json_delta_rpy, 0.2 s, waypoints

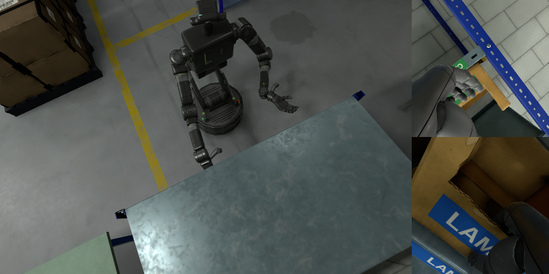R 769 -332 827, 22 1 -98, 97 8 22, 1, tips 16 35 124, 21 52 125, 4 51 126, -12 51 122, -27 56 108. L 552 318 861, 63 24 74, -69 -26 67, 72, tips 15 -3 125, 21 -90 125, 4 -90 125, -12 -91 122, -27 -91 109. Base. Camera 964 -347 2123, -35 5 -94, 44 89 -12

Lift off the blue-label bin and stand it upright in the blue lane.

{"right": {"position": {"x": 3.4, "y": 1.1, "z": -7.0}, "rotation": {"roll": 0.0, "pitch": 0.0, "yaw": 0.1}, "grip": 0.04, "thumb": {"thumb_x": 0.0, "thumb_y": -1.0, "thumb_z": 0.0}, "index": {"index_x": -0.9, "index_y": 1.5, "index_z": -0.1}, "middle": {"middle_x": 0.0, "middle_y": 3.0, "middle_z": 0.0}, "ring": {"ring_x": 0.0, "ring_y": 3.0, "ring_z": 0.0}, "little": {"little_x": 0.0, "little_y": 3.0, "little_z": 0.0}}, "left": {"position": {"x": 1.6, "y": -0.5, "z": -0.7}, "thumb": {"thumb_x": -0.1, "thumb_y": 0.7, "thumb_z": 0.0}, "ring": {"ring_x": 0.0, "ring_y": -0.2, "ring_z": 0.0}, "little": {"little_x": -0.3, "little_y": -2.3, "little_z": -1.1}}, "base": {"forward": 0.1, "left": 0.0, "turn_left": 0.0}}
